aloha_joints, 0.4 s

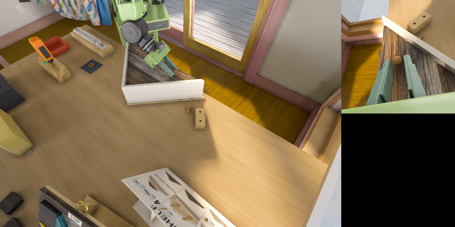R joints 2 33 127 115 39 24, 803 108 119, 54 55 -64, 71 -70 0, 23. Torso joints 615. Base. Camera 1398 -25 703, -55 9 -83, 23 97 -5
[0.040, 0.570, 2.219, 2.000, 0.674, 0.425, 0.22, 0.615, 0.000, 0.000, 0.000]

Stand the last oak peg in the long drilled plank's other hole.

[0.034, 0.546, 2.204, 1.959, 0.640, 0.475, 0.22, 0.615, 0.000, 0.000, 0.000]
